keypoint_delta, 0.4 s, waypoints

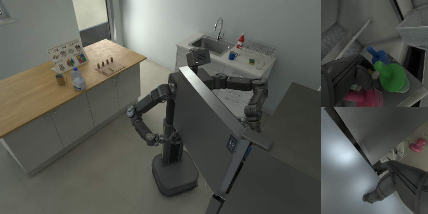R 169 1060 921, 72 -68 12, 69 71 -13, 60, tips 13 3 105, 20 76 105, 5 75 105, -8 34 55, -18 33 50. L 554 947 753, 3 99 -13, -26 13 96, 10, tips 13 -23 104, 13 -55 105, 5 -38 53, -9 -36 47, -18 -35 43. Base. Camera 2287, 2 66 75, 100 -4 0

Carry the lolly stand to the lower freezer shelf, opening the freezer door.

R500500500503503500496497502 L515502442504498487499500507t500488497i501510497 B500500500
